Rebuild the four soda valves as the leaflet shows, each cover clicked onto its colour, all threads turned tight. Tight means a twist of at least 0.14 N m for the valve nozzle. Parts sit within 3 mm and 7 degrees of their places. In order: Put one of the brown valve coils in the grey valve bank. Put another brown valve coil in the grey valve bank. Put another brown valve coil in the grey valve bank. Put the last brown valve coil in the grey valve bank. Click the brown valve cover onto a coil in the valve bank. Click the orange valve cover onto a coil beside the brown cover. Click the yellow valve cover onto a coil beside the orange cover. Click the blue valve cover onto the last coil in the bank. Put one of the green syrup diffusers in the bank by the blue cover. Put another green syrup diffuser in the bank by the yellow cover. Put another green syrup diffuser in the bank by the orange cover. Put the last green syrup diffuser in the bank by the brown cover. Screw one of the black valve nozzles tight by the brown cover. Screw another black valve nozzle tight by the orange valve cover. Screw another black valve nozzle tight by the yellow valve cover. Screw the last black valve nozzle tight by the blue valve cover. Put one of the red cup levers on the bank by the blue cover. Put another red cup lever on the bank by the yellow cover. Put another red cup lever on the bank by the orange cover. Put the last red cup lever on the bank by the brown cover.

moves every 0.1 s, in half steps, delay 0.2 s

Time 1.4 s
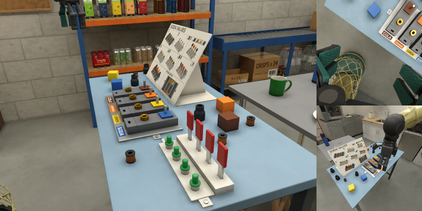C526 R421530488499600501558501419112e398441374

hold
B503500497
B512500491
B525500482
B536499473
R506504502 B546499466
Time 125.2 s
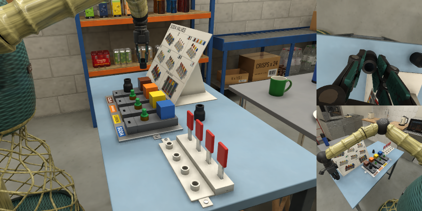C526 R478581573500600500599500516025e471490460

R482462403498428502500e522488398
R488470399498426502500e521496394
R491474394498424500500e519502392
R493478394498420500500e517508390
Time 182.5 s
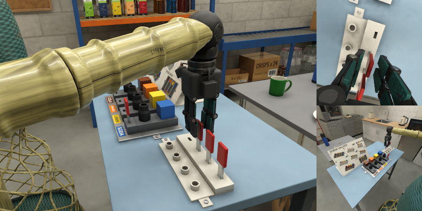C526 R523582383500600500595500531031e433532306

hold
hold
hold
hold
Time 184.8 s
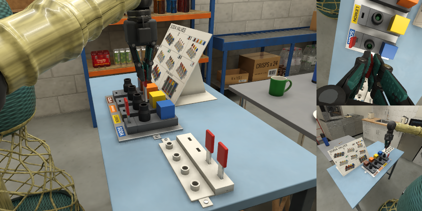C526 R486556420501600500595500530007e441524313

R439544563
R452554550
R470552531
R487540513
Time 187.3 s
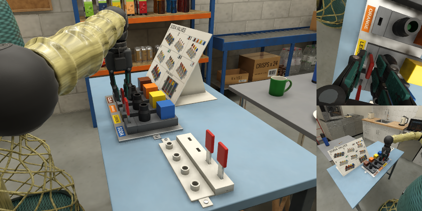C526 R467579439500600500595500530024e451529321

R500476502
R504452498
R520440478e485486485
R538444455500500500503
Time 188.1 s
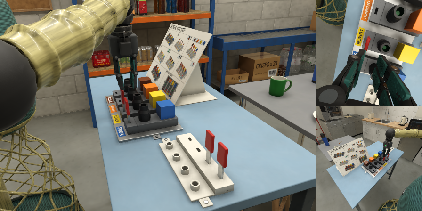C526 R477566428500600500595500530027e443526313

R570494420
R570498420498500498504
R568500420
R570500420
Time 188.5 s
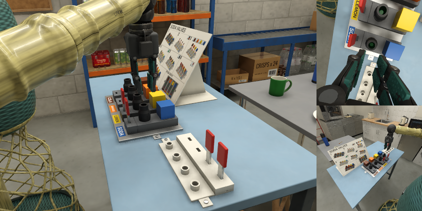C526 R492564411500600501595500530027e435528307

R570502420
R570506420e485510489
R570508420e492510495
R570512420e496510496
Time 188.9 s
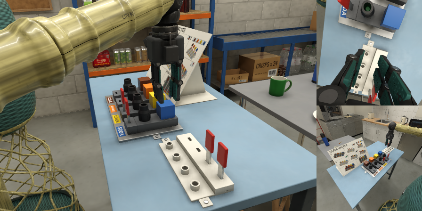C526 R507564393500600500595500531031e430529304

R566516424
R561522431
R546524450
R528524470
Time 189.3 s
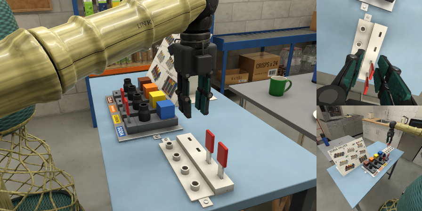C526 R522567376500600500595500530031e429530303

R511516489
R504504498
R500498502500500500500
hold
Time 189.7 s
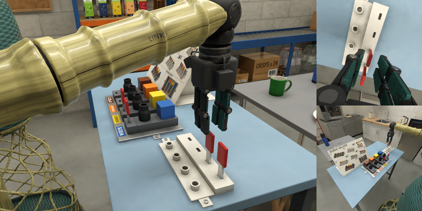C526 R528571369500600500595500530031e429530303

hold
R498520502
R498540502
R498548502
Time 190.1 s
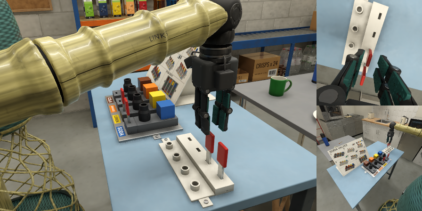C526 R528571369500600500595500530031e429530303

R498542500
R500522500
hold
R498498502
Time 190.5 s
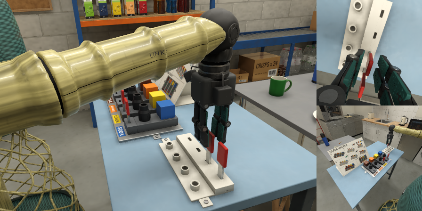C526 R527581369500600500595500530031e429532303

R498498502500500500469
hold
hold
hold
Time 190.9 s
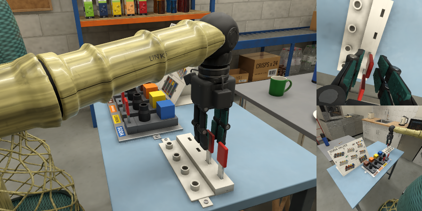C526 R527582369500600500595500530031e429532303

hold
hold
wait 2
R498474502
R496448504
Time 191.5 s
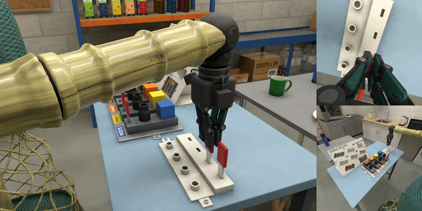C526 R527582369500600500595500530007e429532303

R482434526e506494503
R464432549
R451438568
R444446579
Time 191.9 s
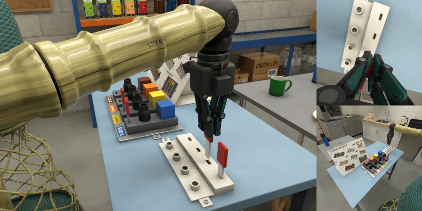C526 R525571373500600500595500530007e429530303

R441456583
R441460583
R439464585e523494516
R437466587
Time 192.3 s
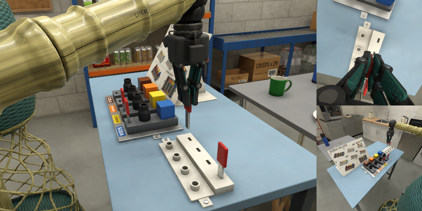C526 R515561387501600500595500530007e431528305

R437472587
R437474587
R437476589e539486531
R437480589e541484535
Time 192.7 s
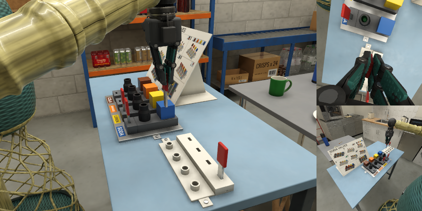C526 R499553408500600500595500530007e439524310

R437486589e543484539
R435490590e546480544
R435494592e548482546
R435502592e551482554
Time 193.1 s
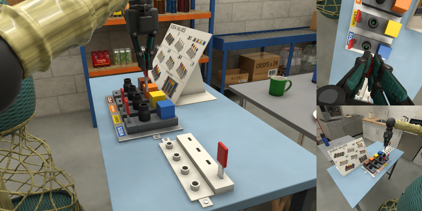C526 R487549424500600500595500530007e445521316

R435512590e551486558
R437524587e551490560
R443542583e549498558
R450558574e545508555
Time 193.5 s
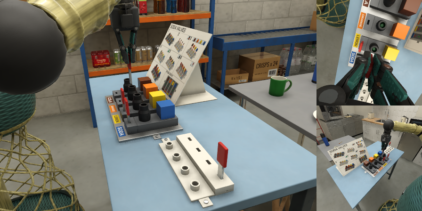C526 R473549443500600500595500530007e456517328

R460572555e536526543
R475576536502500500500e524534528
R487562517
R495540506
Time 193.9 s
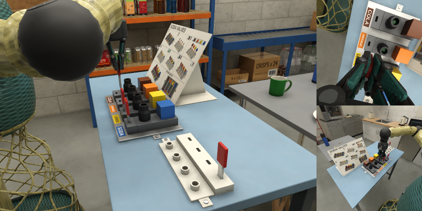C526 R462563459500600499595500530007e467521341

R496520502
hold
hold
hold
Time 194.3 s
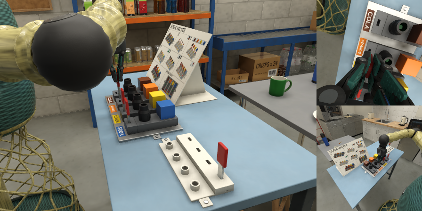C526 R461571461500600500595500530007e467523342

R498506502
R498514504
R498516504
R500514502
R500518500
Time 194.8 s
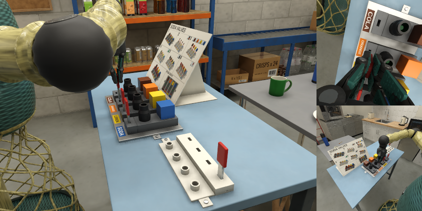C526 R461572461500600500595500530007e467523342

R500522500e500514500
R500522500e500516500
R498518500e500512500
R498510502e502508502
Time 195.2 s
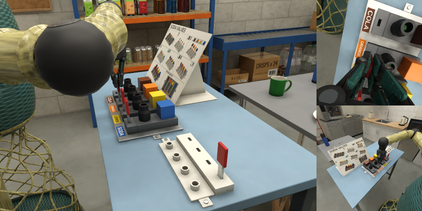C526 R461577461500600500595500530007e467525342

Re502506502
hold
R500504500
R500504500500500500517
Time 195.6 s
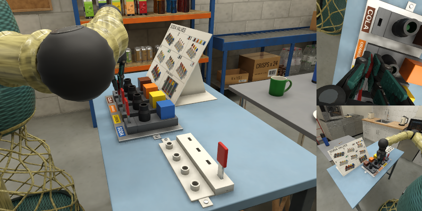C526 R461579461500600500595500530007e468527342

hold
hold
hold
hold
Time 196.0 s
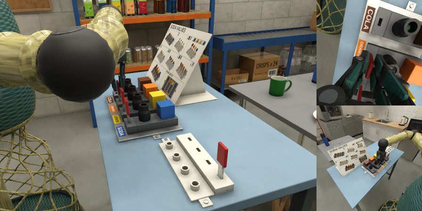C526 R461579461500600500595500530024e468528342

hold
hold
R500496500
R500476500
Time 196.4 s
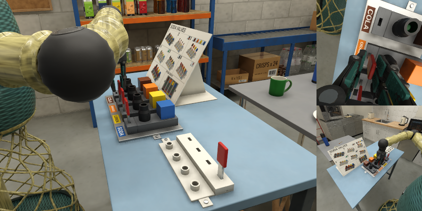C526 R461579461500600500595500530024e468527342

R502454496
R516446477
R534450451e466490453
R546464428e451498436
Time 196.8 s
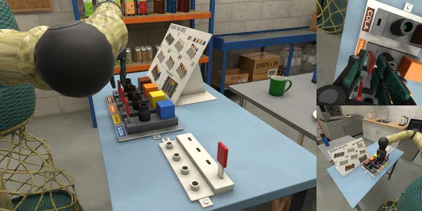C526 R461574461500600500595500530024e467524342

R553478415500500500503e442506429
R557486413e440510433
R557490415e443510438
R559492415498500500500e447512446
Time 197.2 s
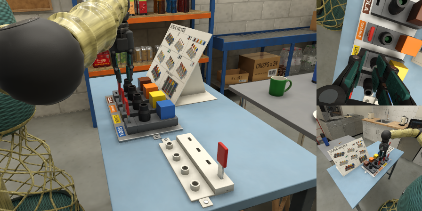C526 R471566446500600501595500530027e457523328

R559494413
R559496413
R557496413498500498503
R557496415e457508465
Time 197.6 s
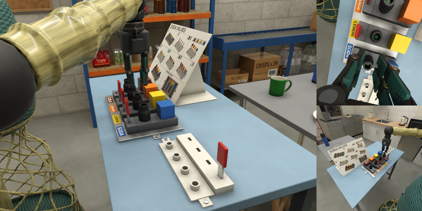C526 R484564427499600501595500531027e445526316

R559498415498500498503e461514469
R559500413e466514475
R559502413
R557502415
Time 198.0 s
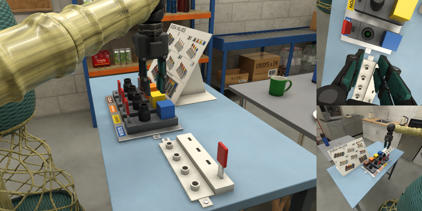C526 R497564408500600500595500531031e435527308

R557502415
R559504415
R559506415
R559508415
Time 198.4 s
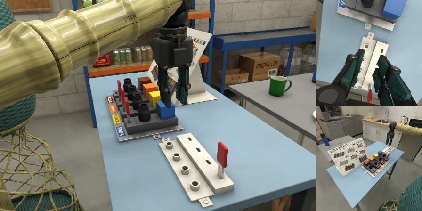C526 R509564389500600500595500531031e429529303

R557510415e496510496
R556512419
R552518427500500500500
R540522447
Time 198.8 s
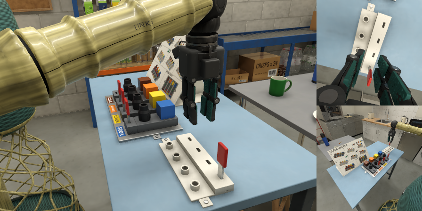C526 R523566369500600500595500531031e426530301

R525522468498500498500
R511514487
hold
hold
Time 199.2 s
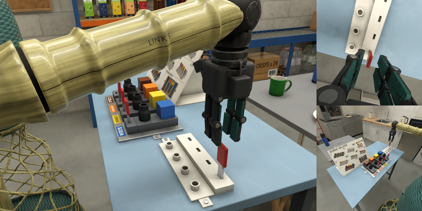C526 R532571356500600500595500530031e427530302

hold
hold
R500498504
R500498504
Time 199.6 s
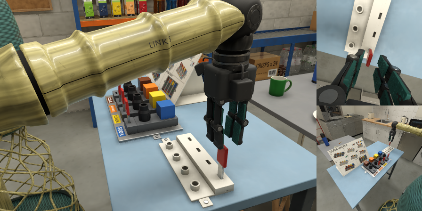C526 R532572356500600500595500530031e427530302

R500498504
hold
hold
hold
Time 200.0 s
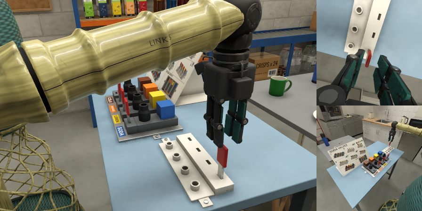C526 R532571357500600500595500530031e427530302

hold
R498518502
R498540500
R500546498
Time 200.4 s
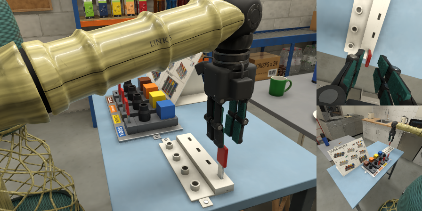C526 R532572357500600500595500530031e427530302

R500538500
R498522502
hold
hold
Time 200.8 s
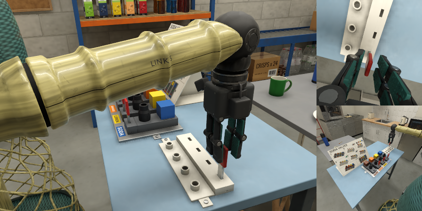C526 R532581356500600500595500530031e426532301

R498498504500500500469
hold
R500498502
hold
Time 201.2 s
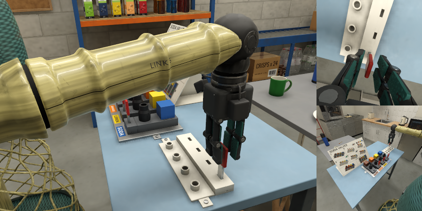C526 R532581356500600500595500530025e426532301

hold
hold
hold
hold
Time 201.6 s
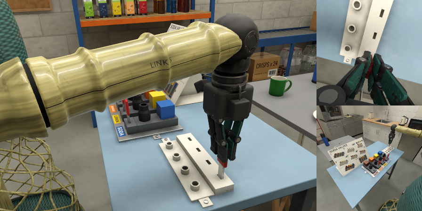C526 R532581356500600500595500530007e426532301

hold
hold
R498498500
hold
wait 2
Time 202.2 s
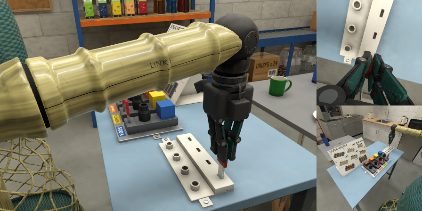C526 R532581356500600500595500530007e426532301

R498474500
R496448502
R486430521e506494503
R472426548
R460434570
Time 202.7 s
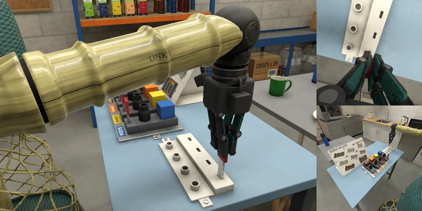C526 R531576356500600500595500530007e426531301

R451444582
R447454589
R445462593
R445468591e519494512
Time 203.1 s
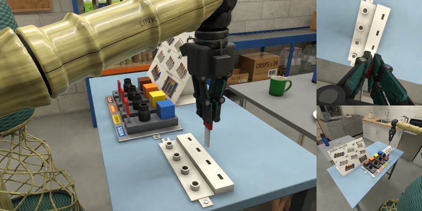C526 R522561371501600500595500530007e428528303

R445470591e523496516
R447474589e525494516
R445476589
R444478595
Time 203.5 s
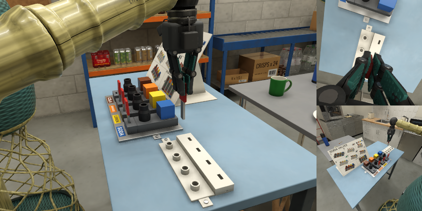C526 R510554391501600500595500530007e433526306

R444480595
R444480595e541488533
R443486593
R445488593
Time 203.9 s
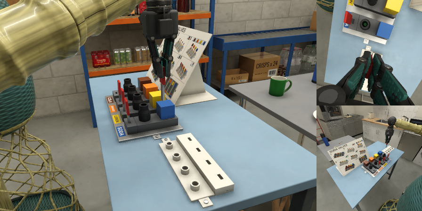C526 R500550408500600499595500530007e438523310

R444488597e548480544
R442492597e553482554
R444496595e553484556
R445500593e551480560
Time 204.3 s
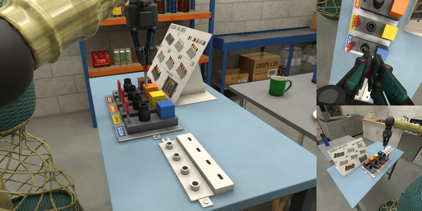C526 R487547428500600500595500530007e448519320

R444504595e551478564
R444508595e552480570
R444514595e552484574
R445522593502500500500e551490580
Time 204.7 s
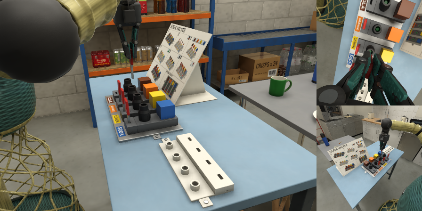C526 R475546448500600499595500530007e460515333

R447530591e549494582
R449544584e545502581
R454556576e540510575
R467568559e533524559
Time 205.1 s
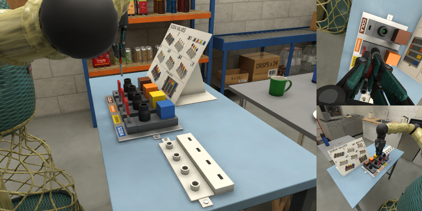C526 R463551469500600499595500530007e471512351

R477574540e524532542
R488560521e514532519
R495540508
R498518502
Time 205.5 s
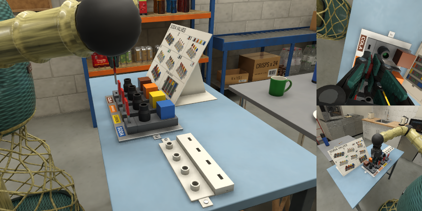C526 R455565481500600499595500530007e478516365

R500506500
R500500500
hold
hold
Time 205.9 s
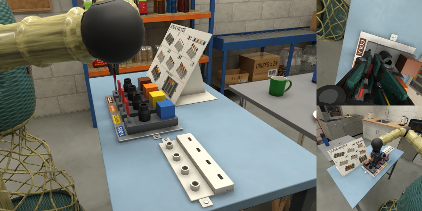C526 R454571482500600500595500530007e479519366

hold
R500500500
hold
hold
R500500500
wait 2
R498508504
R497516506
R496516504
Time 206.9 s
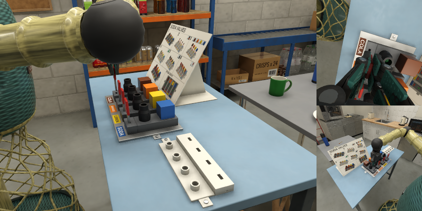C526 R454571482500600500595500530007e479519365

R498514502
R498518500e502516500
R500522500
R500524500
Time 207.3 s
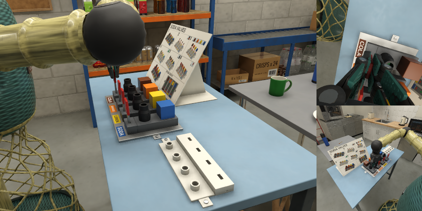C526 R454575483500600500595500530007e479521366

R500520500
hold
R500506502
hold
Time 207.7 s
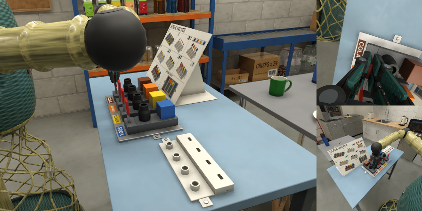C526 R454579483500600500595500530007e479523366

hold
R498506500500500500517
hold
hold
